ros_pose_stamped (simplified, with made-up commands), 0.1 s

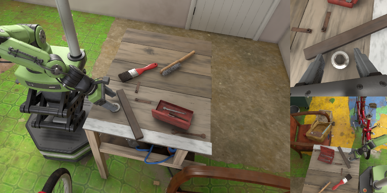R 212 401 58, -15 61 -78, 97 24 0, 66. Camera 755 556 804, -62 -2 -78, -10 99 6
pose: {position: {x: 0.2122, y: 0.4012, z: 0.0581}, orientation: {x: -0.580, y: -0.743, z: -0.207, w: 0.263}}
gripper: {position: 0.0664}

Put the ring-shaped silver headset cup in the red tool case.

pose: {position: {x: 0.2129, y: 0.3967, z: 0.0577}, orientation: {x: -0.574, y: -0.748, z: -0.204, w: 0.265}}
